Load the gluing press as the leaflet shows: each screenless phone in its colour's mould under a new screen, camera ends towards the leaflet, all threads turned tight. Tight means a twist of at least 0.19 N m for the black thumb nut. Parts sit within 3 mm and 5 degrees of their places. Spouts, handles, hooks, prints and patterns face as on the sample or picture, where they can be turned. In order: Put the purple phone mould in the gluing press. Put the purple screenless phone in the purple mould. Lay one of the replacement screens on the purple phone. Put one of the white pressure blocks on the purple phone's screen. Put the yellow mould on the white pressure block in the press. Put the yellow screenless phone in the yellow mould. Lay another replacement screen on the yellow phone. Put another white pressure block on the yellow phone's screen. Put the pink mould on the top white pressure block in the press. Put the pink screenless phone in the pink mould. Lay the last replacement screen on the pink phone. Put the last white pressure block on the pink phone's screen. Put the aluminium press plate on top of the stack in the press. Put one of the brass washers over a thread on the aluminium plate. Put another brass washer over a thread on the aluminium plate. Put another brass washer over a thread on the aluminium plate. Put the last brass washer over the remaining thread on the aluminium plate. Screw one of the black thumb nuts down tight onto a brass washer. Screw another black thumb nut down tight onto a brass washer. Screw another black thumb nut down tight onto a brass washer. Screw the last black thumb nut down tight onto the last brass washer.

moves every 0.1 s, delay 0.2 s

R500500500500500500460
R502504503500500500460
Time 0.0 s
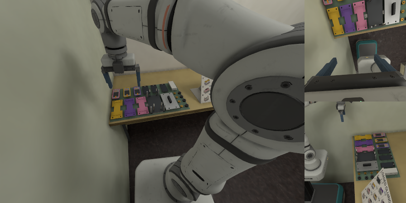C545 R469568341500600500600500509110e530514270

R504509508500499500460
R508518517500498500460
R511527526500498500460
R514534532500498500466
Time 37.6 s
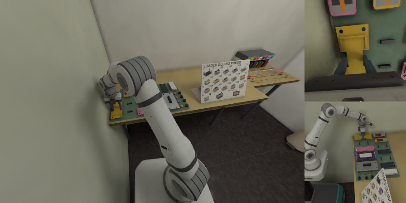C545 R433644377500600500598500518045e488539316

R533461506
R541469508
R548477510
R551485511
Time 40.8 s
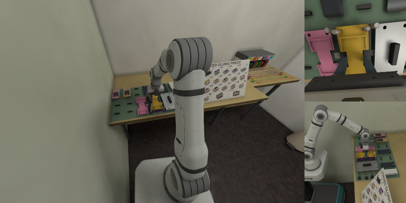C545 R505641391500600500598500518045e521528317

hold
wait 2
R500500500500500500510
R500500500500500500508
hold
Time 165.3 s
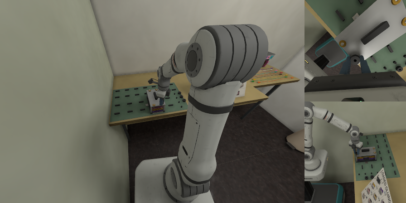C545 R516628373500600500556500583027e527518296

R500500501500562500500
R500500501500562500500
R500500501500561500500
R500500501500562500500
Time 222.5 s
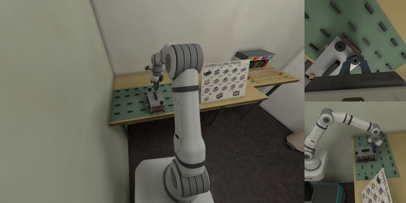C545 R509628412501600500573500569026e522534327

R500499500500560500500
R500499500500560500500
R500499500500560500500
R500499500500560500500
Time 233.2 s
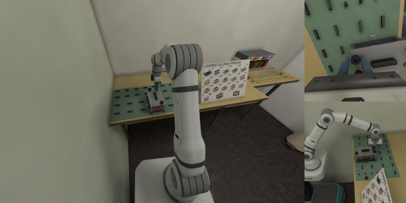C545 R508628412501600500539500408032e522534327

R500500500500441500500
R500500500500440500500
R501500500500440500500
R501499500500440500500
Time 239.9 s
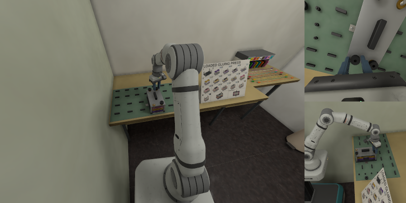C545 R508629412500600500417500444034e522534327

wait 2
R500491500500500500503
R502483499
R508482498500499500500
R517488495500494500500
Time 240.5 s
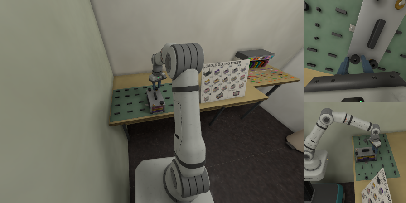C545 R509626412500600500417500445037e522533326

R527495494500477500500
R534498492500459500500
R538499492500448500500
R539500491500445499500
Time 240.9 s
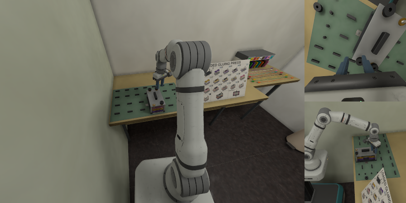C545 R518622410500600500436500423037e526530322

R540500491500445499500
R540500490500444500500
R540500491500444500500
R539502491500444500500
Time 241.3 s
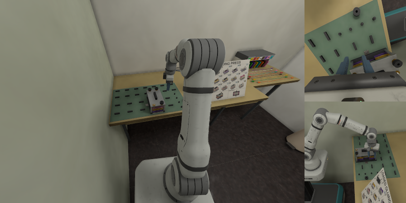C545 R534622406500600500508500400037e533528319

R539504491501444499500
R540507491500444499500
R540513491500444499500
R539520491500447500500
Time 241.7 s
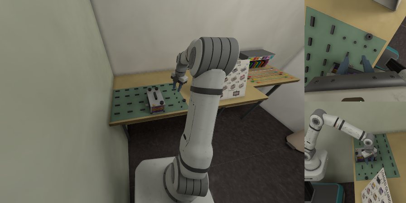C545 R550624402500600500576500434037e538527317

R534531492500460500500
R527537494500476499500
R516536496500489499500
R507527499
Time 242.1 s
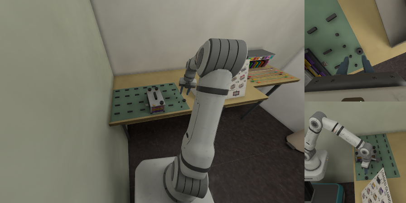C545 R564635399500600500599500485037e544530320

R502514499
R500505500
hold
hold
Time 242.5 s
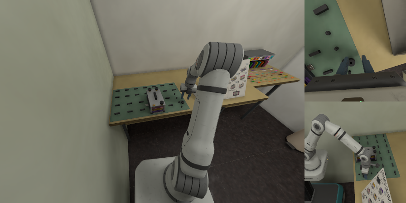C545 R566643398500600500599500489037e546532323

R495496495
R489492488
R483493482
R481498479
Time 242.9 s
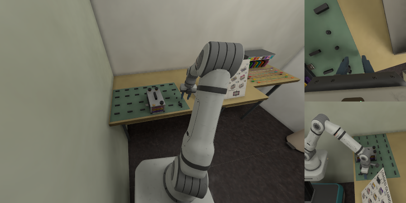C545 R564641396500600500599500489037e545530321

R483504481
R486506484
R492505491
hold
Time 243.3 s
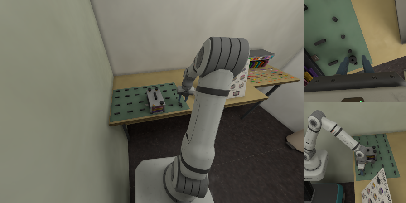C545 R557642389500600500599500489037e542527316

hold
hold
R499504498
R497508496
R497512497
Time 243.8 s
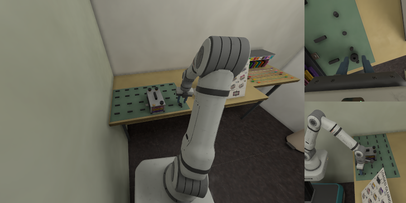C545 R556643388500600500599500489037e541527316

R498513499
R500512500
R500508500
hold
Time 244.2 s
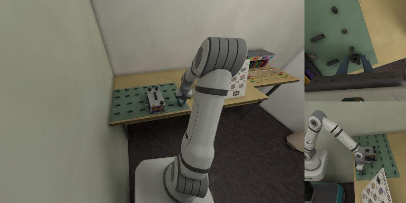C545 R555648387500600500599500489037e541528318

R500501500
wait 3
R500500499500500500477
hold
hold
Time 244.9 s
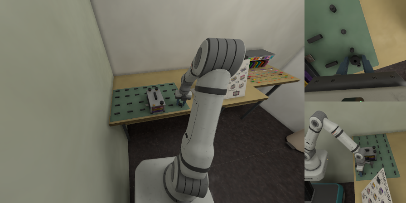C545 R555649387500600500599500489037e542528318

hold
hold
hold
R500495500
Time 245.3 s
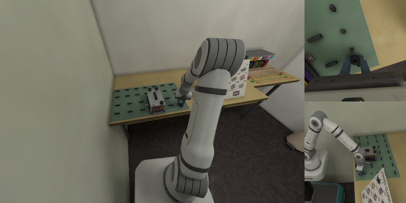C545 R555649387500600500599500489025e542528318

R499486500
R497473499
R493460497
R487455495500491500500
R480457493500474500500
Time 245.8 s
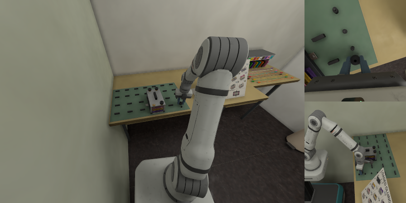C545 R555642386500600500599500489025e540525312

R476465492499458500500
R474474492499449500500
R474483492500446500500
R474488491500445500500
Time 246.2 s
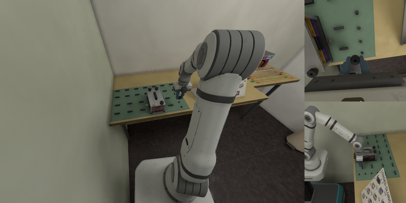C545 R545625384500600500593500538025e536520303

R474491491500445500500
R474494491500445500500
R474497492500445501500
R474499491500445501500
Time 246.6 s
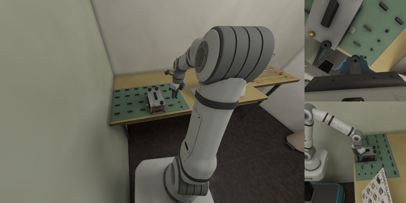C545 R536621381501600500549500587025e532519298

R474500491500445500500
R474499491500445500500
R474499491500445500500
R475500491500446500500
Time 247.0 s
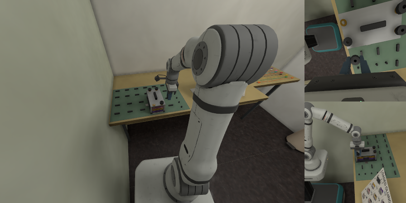C545 R524620377500600500465500594025e530518295

R474501491500446500500
R474501492500445501500
R474501492500445501500
R474503491500446500500
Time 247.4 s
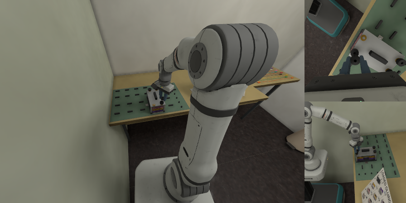C545 R515621374501600500415501552025e527517293

R476506491500458500500
R481510493500478500500
R488510496
R494506498
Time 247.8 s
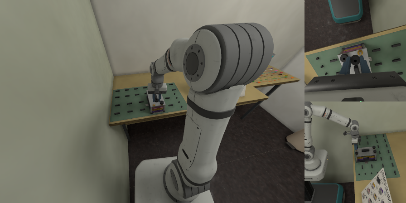C545 R504623370501600500401501488025e525517293

R498501499500500501500
hold
hold
R500503501
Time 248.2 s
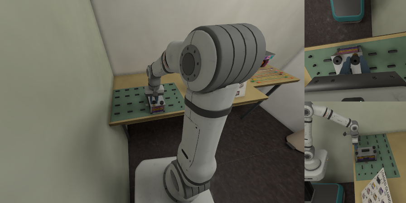C545 R502625370500600500401500487025e524518293

R500506501
R500508501
R500506500
R501504500
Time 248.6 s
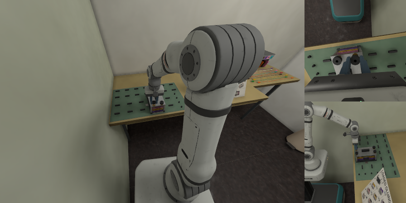C545 R502627370500600500401500487025e524518294

hold
hold
R500500501500523500500
R500500501500546500500
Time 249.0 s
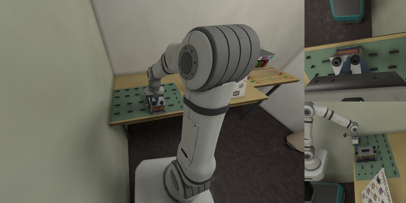C545 R502627370500600500401500487025e524518295

R500500501500559500500
R500500501500560500500
R500500501500560500500
R500500501500560500500
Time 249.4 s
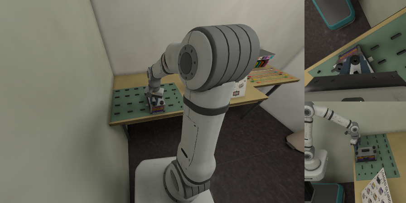C545 R502627370500600500417500555025e524518295

R500500501500560500500
R500500501500560500500
R500500501500560500500
R500500501500560500500
